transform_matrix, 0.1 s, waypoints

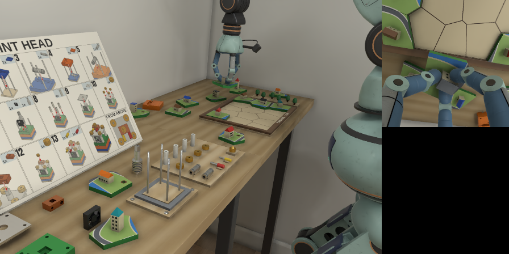R 447 -78 103, 0 0 -100, 33 94 0, 15, tips 0 -15 146, 13 8 146, -14 8 146. Base. Camera -28 1026 380, 45 -82 -36, -86 -50 7
matrix: -0.944 0.331 0.004 0.447 0.331 0.944 -0.002 -0.078 -0.004 -0.001 -1.000 0.103; gripper: 0.015; thumb: 0.000 -0.015 0.146; index: 0.013 0.008 0.146; middle: -0.014 0.008 0.146
base: 0.000 0.000 0.000

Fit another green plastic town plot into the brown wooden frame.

matrix: -0.992 0.129 0.001 0.415 0.129 0.992 -0.002 -0.037 -0.001 -0.001 -1.000 0.099; gripper: 0.000; thumb: 0.000 -0.009 0.143; index: 0.004 0.003 0.142; middle: -0.004 0.003 0.142
